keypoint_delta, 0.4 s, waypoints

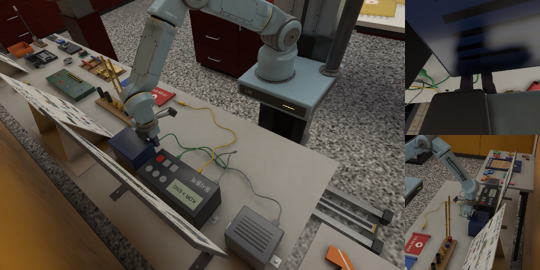R -228 591 520, 1 100 0, -77 1 64, 12. Base. Camera 1402, -8 74 67, 99 11 0

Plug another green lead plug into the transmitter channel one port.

R496499495488500507507500491 B500500500
